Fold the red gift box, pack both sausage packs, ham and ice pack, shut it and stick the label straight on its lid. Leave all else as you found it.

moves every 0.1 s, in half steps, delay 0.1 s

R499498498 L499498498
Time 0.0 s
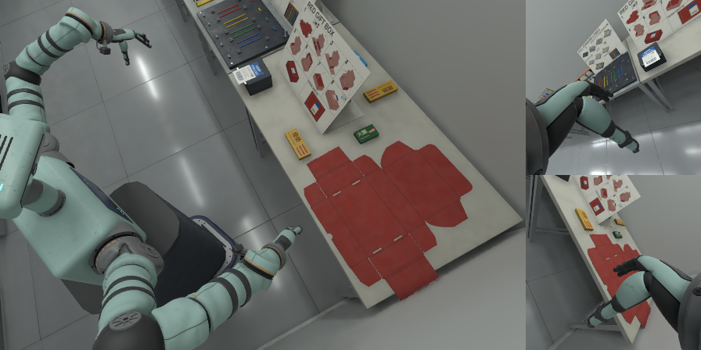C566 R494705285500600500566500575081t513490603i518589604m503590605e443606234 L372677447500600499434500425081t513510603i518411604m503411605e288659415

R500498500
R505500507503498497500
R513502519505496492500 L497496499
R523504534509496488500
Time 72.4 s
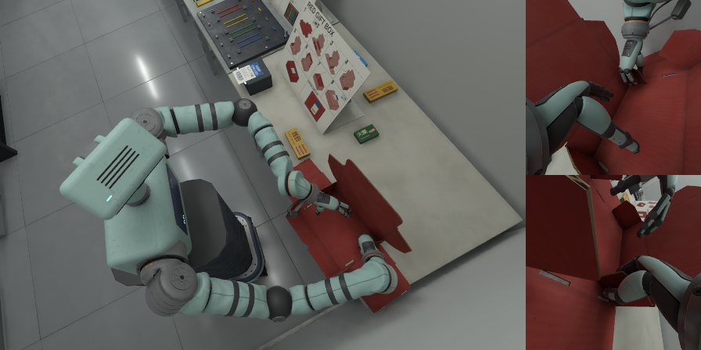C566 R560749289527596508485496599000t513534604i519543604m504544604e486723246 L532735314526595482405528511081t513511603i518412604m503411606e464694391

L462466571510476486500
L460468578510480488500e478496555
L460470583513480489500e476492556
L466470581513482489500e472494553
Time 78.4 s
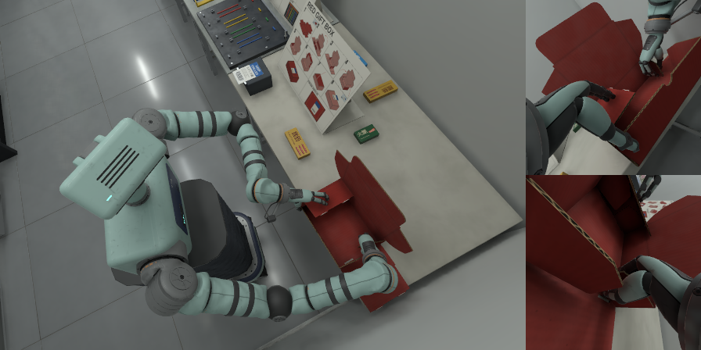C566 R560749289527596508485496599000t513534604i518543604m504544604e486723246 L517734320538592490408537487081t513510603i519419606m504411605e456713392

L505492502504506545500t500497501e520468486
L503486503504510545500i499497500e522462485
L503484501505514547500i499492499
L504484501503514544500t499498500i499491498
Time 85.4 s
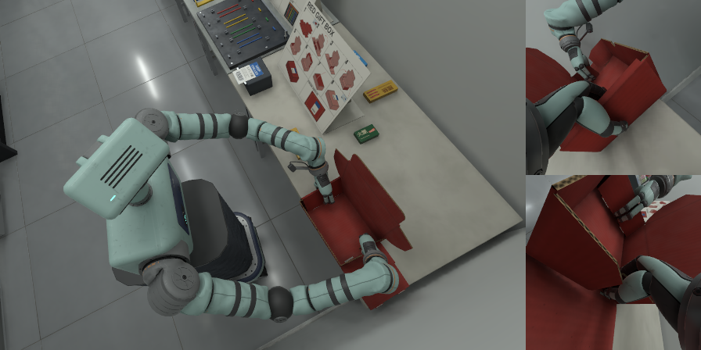C566 R560749289527596508485496599000t511534604i517543604m507545604e486723245 L527746333503600495453506588031t513481604i518437605m503436605e454716392

R496502501 L496498506497500497500
R496500501498498501500 L493498509492500496500t502479494i500515497m500505499
R496494501 L493496509490500495500t502479494i500516497m500506499
R497490503 L495494508492500495500t502480494i500518496m500508499
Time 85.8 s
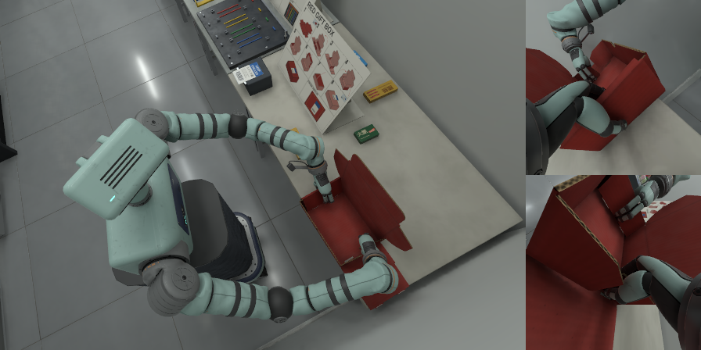C566 R560749289527596508485496599000t510535604i517543604m503545604e486723245 L526747333504600492453509588029t513478603i518437605m503436605e453717393

R497490503 Lt502479493i499519495m500509498
Lt502478492i499520494
Lt502477491m501509497
Lt503476491i499520494
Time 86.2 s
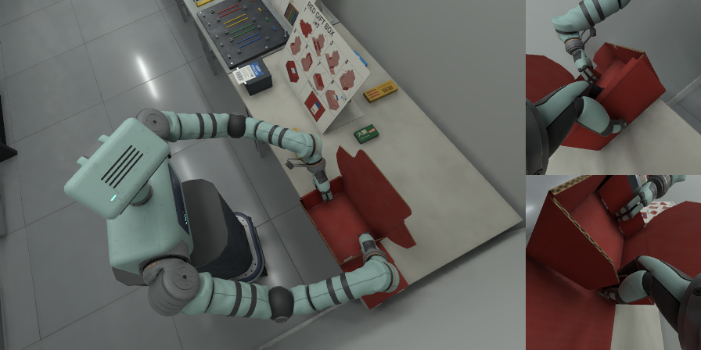C566 R560748289526596508484496599000t510535604i517543604m503545605e487723245 L526746334506599488454513588027t513477604i518438605m503438605e452719394

Lt503475490i499521494
hold
Rt508532481m502487493 L496496499t503474489i500522493m500510497
Lt503473489
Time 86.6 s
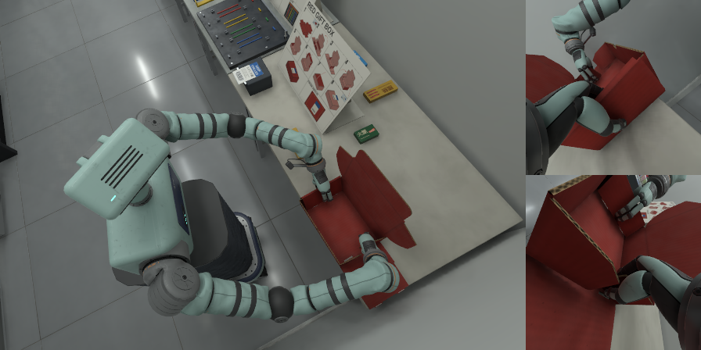C566 R560748289526596508484496599000t510535604i517543604m503545605e487723245 L526746334506599489454513588026t513476603i517439605m504438605e452719394

Lt503472488i499523492
L496496501
Rm504486491 Lt504471487i499524492m500511497
Lt504472488
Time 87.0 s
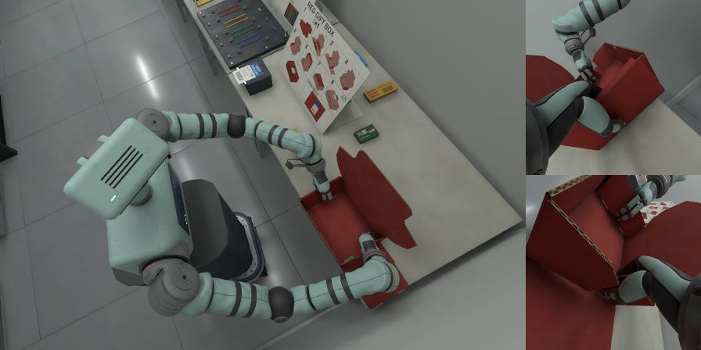C566 R560748289526596508484496599000t510535604i517543604m501545605e487723245 L526746334506599489454513588025t512476603i516439605m503438605e452719394

L496502501t503479492i501519495m500508498
L496510501t502484495i501515496m501506498
L496514501t502487496i501513497m501504498
L496520501t502490498i500511498m500503499
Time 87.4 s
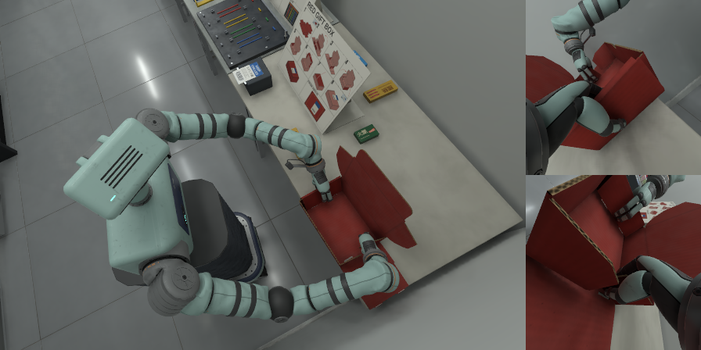C566 R560748289526596508484496599000t510534604i517543604m502545604e487723245 L526747334507599488454513588025t512476603i518438605m503438605e451719394

Lt501492498i500510498
L498518501t501493499m500503500
Lt501493499
L496516501501500502500t501493499i500509499
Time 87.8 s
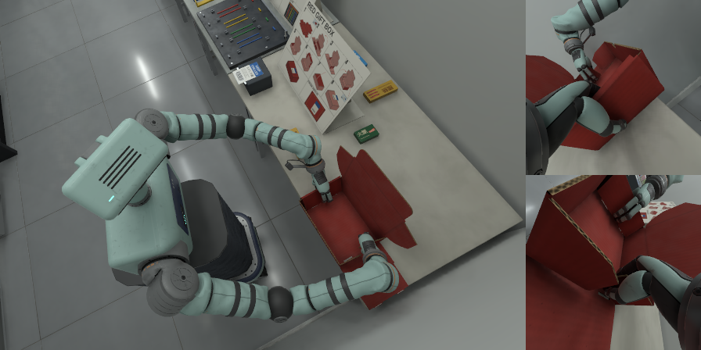C566 R559748289526596508484496599000t510534604i517543604m502545604e487723246 L526748334507599488454514587027t512478604i518438605m503438605e451720394

Rt507532481 Lt501491499
L497510503t502481494i499516496m500506498
L497506503505500502500t504470487i499524492m500511497
L496504501506500504500t504468486i499526492
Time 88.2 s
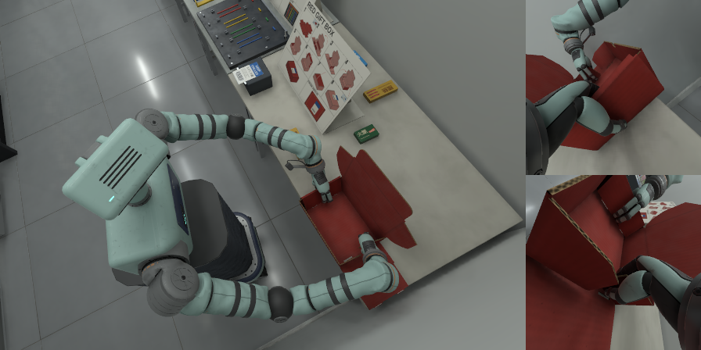C566 R559748289526596508484496599000t510534604i517543604m502545604e487723246 L526748334507599488453514587026t512477604i518439605m503438604e451720394

L498502501505500502500m501511497
L498498501505500502500i499524492
L498496501505500502500t504469486
hold
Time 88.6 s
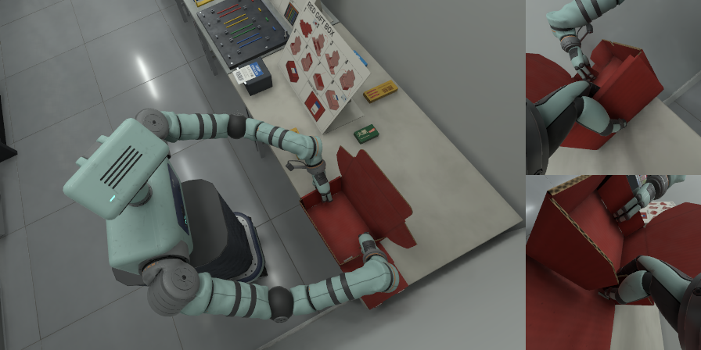C566 R560748289526596508484496599000t510535604i517543604m502545604e487723245 L526748334505600491453510588024t512477604i517440605m504440604e452719394

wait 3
Rt506531482m502485491
hold
hold
L496496501t503480493i500515496m500505499
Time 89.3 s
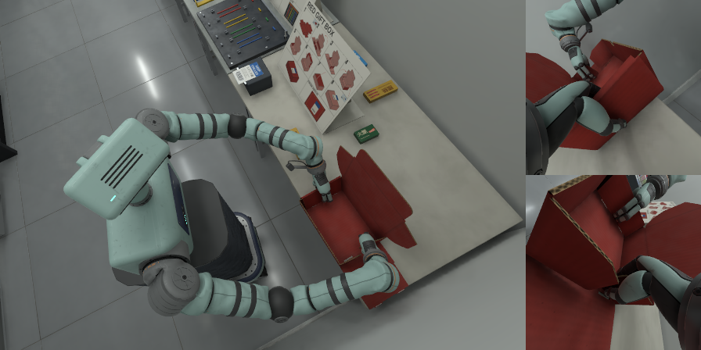C566 R560748289526596508484496599000t510534604i517543604m504545604e487723245 L526748334505600492453509588024t512477604i517441605m504440604e452718394

Rm501486492 Lt500496499i500503500m500501500
L496496501500500500500t500501500i500499500m500499500
L496494501t500499500
Rm501485490
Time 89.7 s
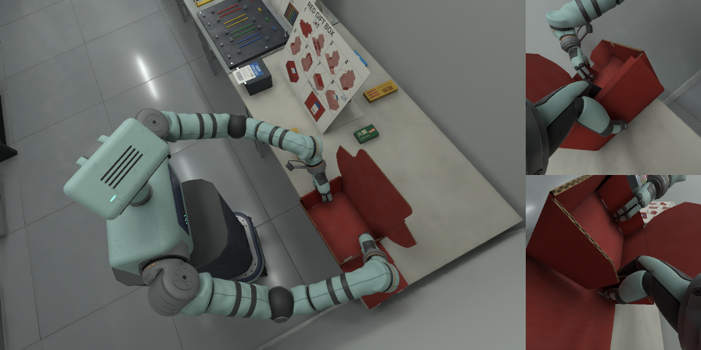C566 R560748289526596508484496599000t510535604i517543604m503545605e487723245 L526747334505600492453510588030t512480604i517438606m504438605e452718394

L498496501497500499500t501498500m500500501
Lt501493499i500505499m500501500
Rm499488493 L496496501500500500500t501487497i500509498m500504499
Lt501483496i500511498m500505499
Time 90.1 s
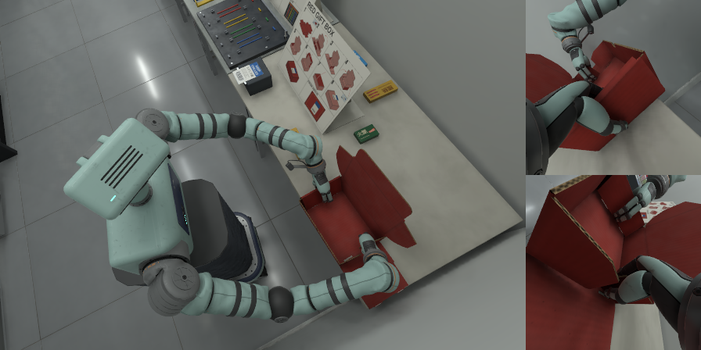C566 R560748289526596508484496599000t510534604i517543604m506545604e487723245 L526747334505599491453510588028t512479604i517439605m504438605e452718394

Rm498491495 Lt501485496
Rm497493497 Lt501488496i500508498
Rm497492496 Lt501491498i500506499
Rm498489494 Lt500494498i500504499m500500499
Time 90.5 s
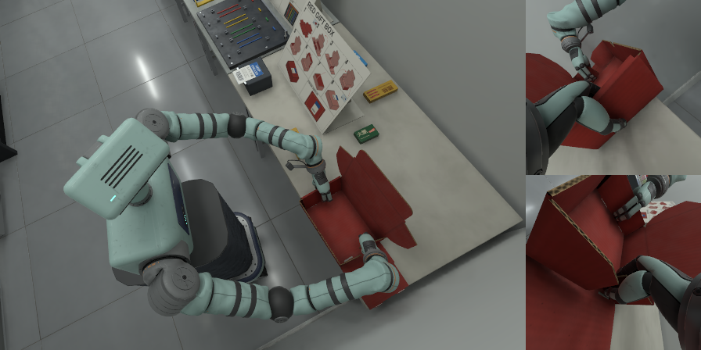C566 R560748289526596508484496599000t510535604i517543604m506545605e487723245 L526747334505599491453510588023t513476604i518441605m504440605e452718394

Rm499488493 L498496501t501487497i500508498m500503499
Rt507531482m501485491 L496496506t502476491i499516495m500507498
Ri499482490m503483489 L495496508t504468485i499522492m500511496
L495496508i499522492
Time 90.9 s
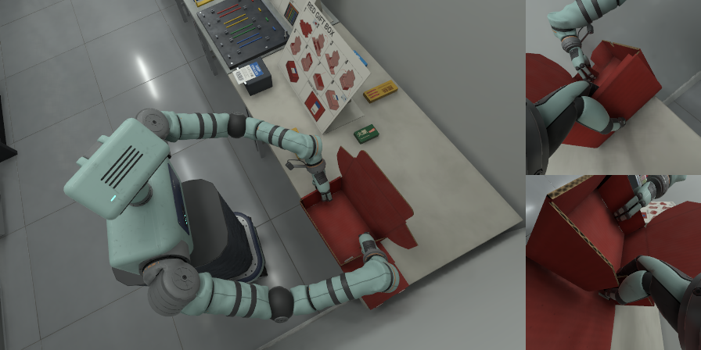C566 R560748289526596508484496599000t510534604i517543604m503545604e487723245 L526747335505599491453510588018t512472603i517442605m504441604e452718394

Rm501486491 L495496508i500523492m500511497
Ri499481489 Lt504474488m500511497
Rm500487492
Lt503474487m501510496
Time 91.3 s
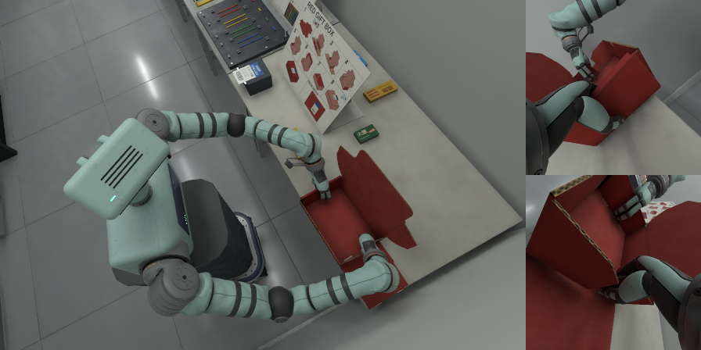C566 R560748289526596508484496599000t510534604i517542604m505545604e487723245 L525747336505599491453510588014t513470603i519443605m503443604e451719395

Ri499482490m499488493
hold
Rm499489494
hold
Rm497492496
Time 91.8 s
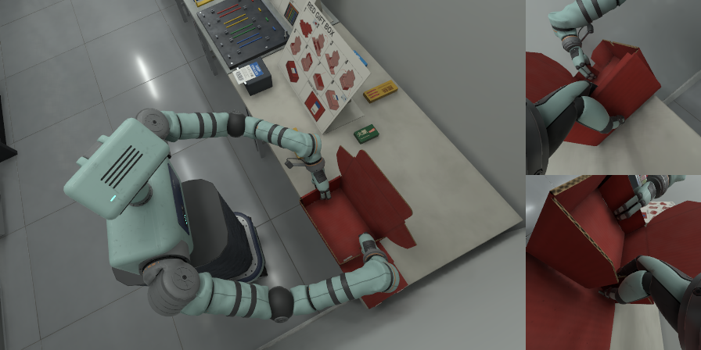C566 R560748289526596508484496599000t511534604i518542604m508545604e487723245 L525747336505599491453510588014t513470603i519444605m504443604e451719395

hold
hold
Ri499481489m499487492 L498502501497500499500t503476489i498519493m500508497
L498508501497500497500t502483493i498514495m500505498
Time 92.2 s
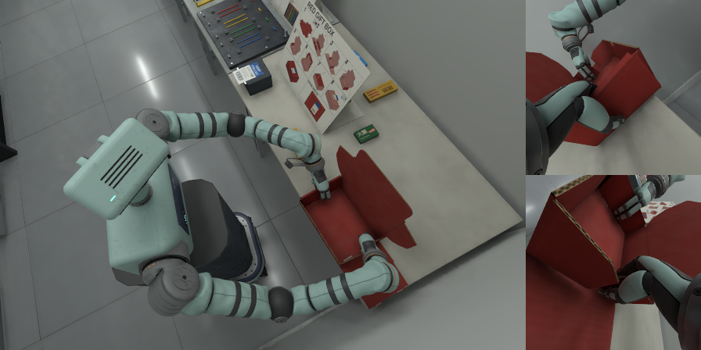C566 R560748289526596508484496599000t510534604i517543604m504545605e486723245 L525747336505599491453510588014t513470603i519444605m504443604e451719395

L496510501497500497500t501487495i498511496m500503498
L496510501496500499500t501490497i498509497
Rt508531482i500482490m500486492 Lt501493498i499508498m500504499
L498508501500500500500t501495499i499507498m500503499
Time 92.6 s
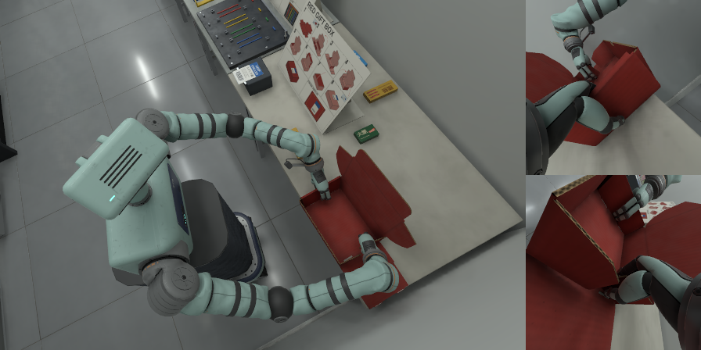C566 R560748289526596508484496599000t510534604i517543604m504545604e487723245 L525748336506599488453514587016t513471603i518442605m504442604e450720395

Lt501496499i500506499
Lm500502500
L497506503t501492498i500508498m500503500
L497502503503500501500t502482493i499515495m500506498
L496500501t504472487i499522492m500511496
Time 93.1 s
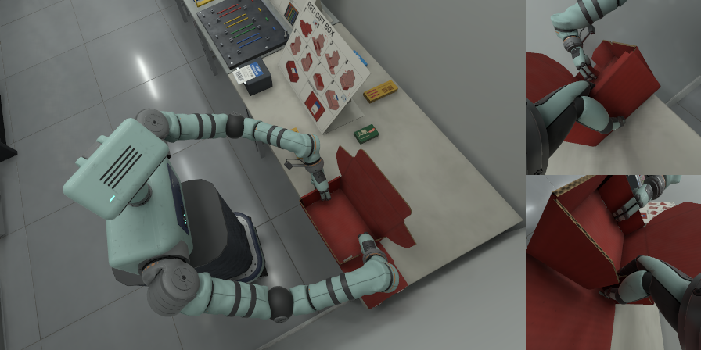C566 R560748289526596508484496599000t510534604i516543604m504545604e487723246 L525749335507599488453514587017t513472603i518443605m504442604e450721395

L498498501503500503500
L498494501505500502500t504473486i500521492
L498492501505500502500t504473486m500509497
L497490499
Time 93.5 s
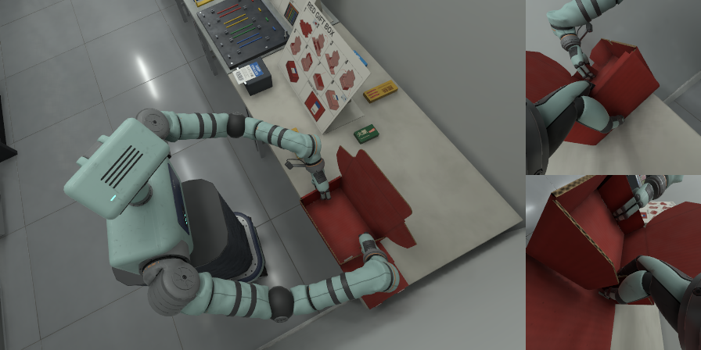C566 R560748289526596508484496599000t510534604i516543604m504545604e487723245 L525748336505599491453510588011t513469603i518446604m504445603e451719395

L497492499503500501500
hold
L496496501
hold
hold
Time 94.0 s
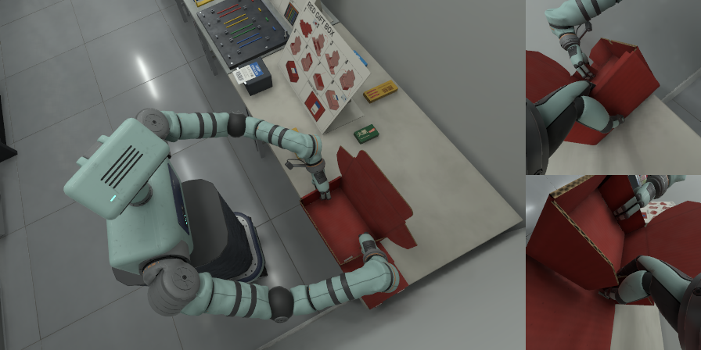C566 R560748289526596508484496599000t510534604i516543604m504545604e487723245 L525748335504600493452508588011t513469603i519446604m504445604e452718395

Lt502479491i498515495m500507498
L498494501499500498500t501493497i499505498m500502499
L498494501497500499500t500501500i501500500m500499500
L496494501t500501500i501499500
L496494501t500501500i501499500m500499500
L497494503499500498500i500499500m500499500
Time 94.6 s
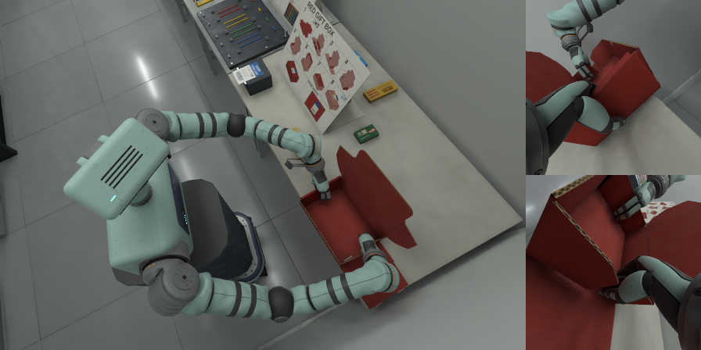C566 R560748289526596508484496599000t510534604i516543604m504545604e487723245 L525747335504600491452510587017t513473604i519443605m504443604e452718395

Lt500500499m500499499
Li500500499
Li500501499
hold
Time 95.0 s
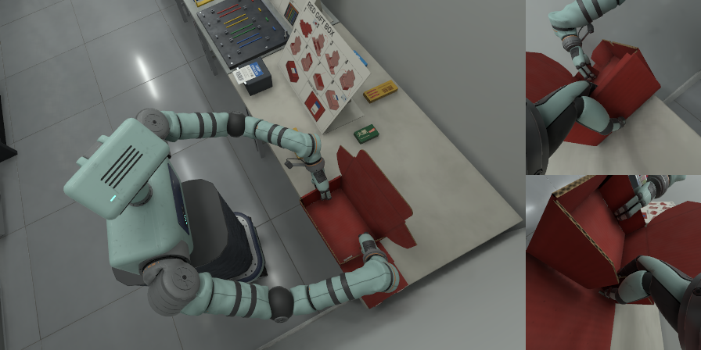C566 R560748289526596508484496599000t510534604i516543604m504545604e487723245 L525747336505599491452510587020t513473603i519440605m504440604e451719396

Lt500503502i499498501m499497502
L498496501t500501502
Rt507531482i500483491m500486491 Lt500500501m499498501
L498498501500502500500t500496500
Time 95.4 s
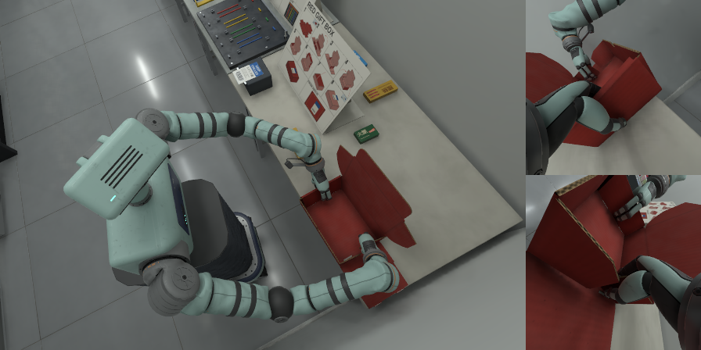C566 R560748289526596508484496599000t510534604i516543604m504545604e487723245 L525747336505599491452510587025t513475604i518438606m504437606e451719396

Lt500496500
Ri500482490m499488492 Lt500501500i500502500m500501500
Lt501488496i499510498m500505499
Lt503475489i499519495m500510497
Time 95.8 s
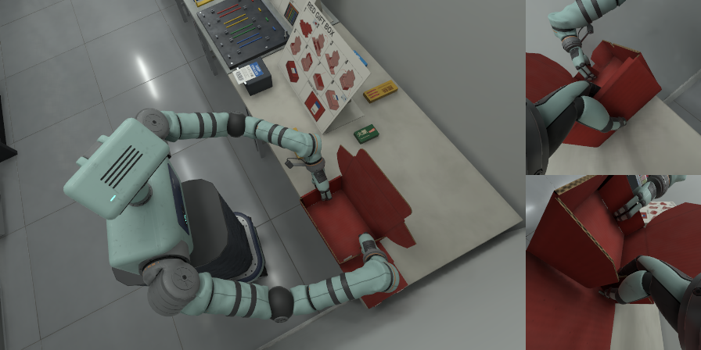C566 R560748289526596508484496599000t510534604i517543604m506545604e487723245 L525747336505599491453510588023t513474605i518438606m503438605e452718395

L498496501t504468483i499523492m500512496
Ri500483491m499489494 Lt504474486
Lt503478488i500518493m501506498
Ri500481490m500488493 Lm501507498
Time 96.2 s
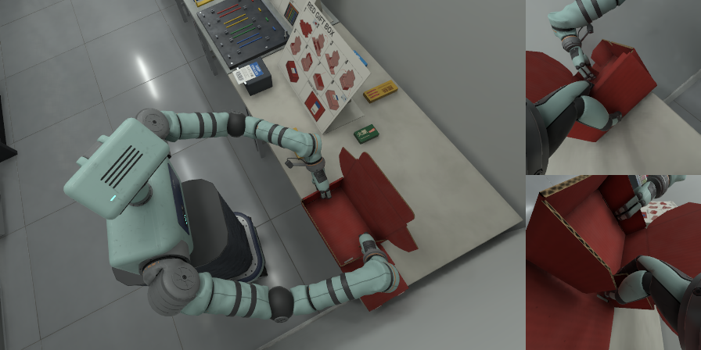C566 R560748289526596508484496599000t511534604i517543604m503544604e487723245 L525747336505599491453510588004t513463601i517447604m503446603e452718395

Ri500480489m502485490 Lt503478488
Lt503476487i498519492m500508497
Ri500481489m501486491
Ri500481490m500488493 L498498501t502478488i496517493m500507497
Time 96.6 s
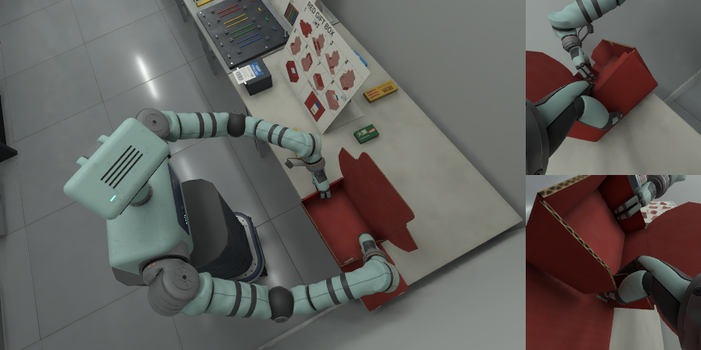C566 R560748289526596508484496599000t511534604i516543604m504544604e487723245 L526747336505599491453510588003t514463602i522448604m504446603e452718395

L498506501497500497500t500485493i495512496m500505499
L496512501492500496500t499490496i496509497m500503499
Rt505531482i500480489m499489494 L496516501492500496500t500494498i499507498m500502499
L497522503492500496500t500496499i499505499m500501500
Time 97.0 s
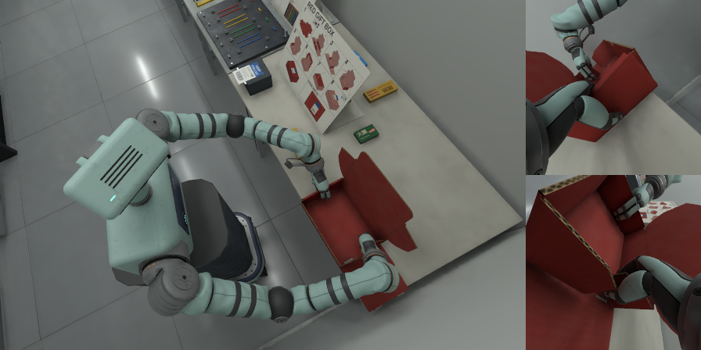C566 R560748289526596508484496599000t512534604i517544605m505544604e487723245 L526748336507599487453514587004t513463602i518447604m504446604e450720395

Rm498492495 L497528503492500496500t500498499i500503499
Ri500481489m497494497 L497530503492500496500t501496499m500500501
Rm498492496 L498530505t501496499i500501500m500499501
Rm500489493 Lt501496499
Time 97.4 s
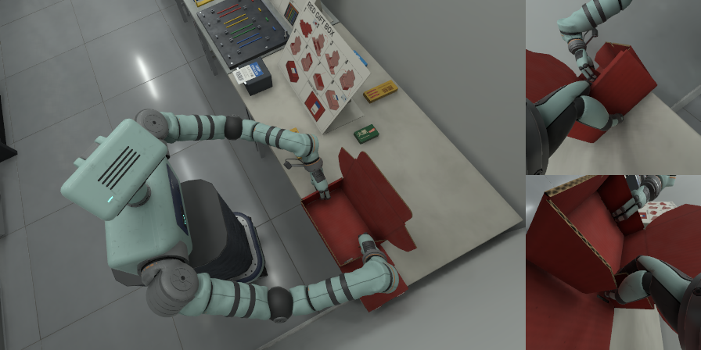C566 R559748289527596508484496599000t511534604i516544605m505544604e487723246 L526750335510598482454521586007t512467603i518448604m504446605e448723395

Lt501497499
Rm501487491
Rm503484489 Li500500499m500499500
hold
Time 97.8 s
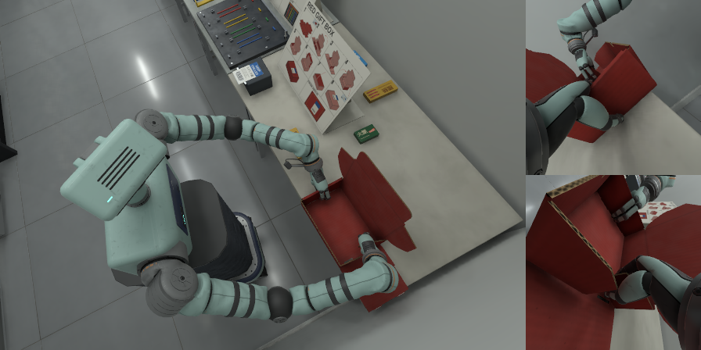C566 R559748289526596508484496599000t511534604i516543604m502544603e487723246 L526750335509598482454521586008t512467603i518448605m504446605e448723395

Rt504525488i500485493m502489493 Lt501494498i500502499m500500499
R501492502t501509497i500495498m500496498 L498522505503502501500t502484493i499509497m500504498
R498488501t499500500i500501500m499500500 L499516503505502502500t504473486i499516494m500508497
R498484501500502500500t500499500i500501500m499501500 L501512502505502502500t505471484i499518493m500509497
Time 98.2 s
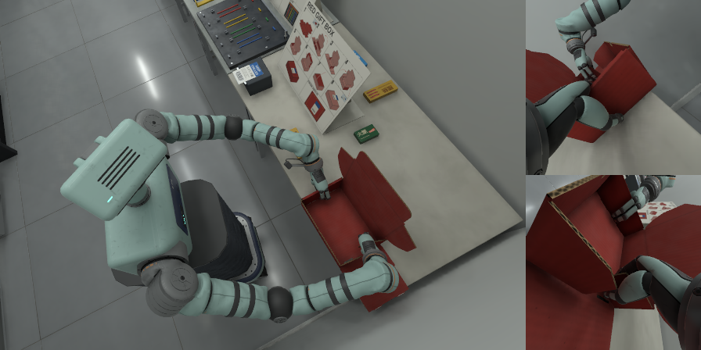C566 R559747289527596508484496599000t511533604i517544605m503544604e487723246 L526750335509598483454519587005t513465603i517449604m504447604e449723395

R497474497501504502500t500499500i500502500m499502500 L502506499505502502500
R491448493504510505500t500499499i500502499m499502499 L501502497505502502500t504472483i500519492
R485424488507516506500t501495499i500506500m500506500 L499498498505502502500
R483410487509520507500t501489500i500512501m500512501 L481498507505502502500
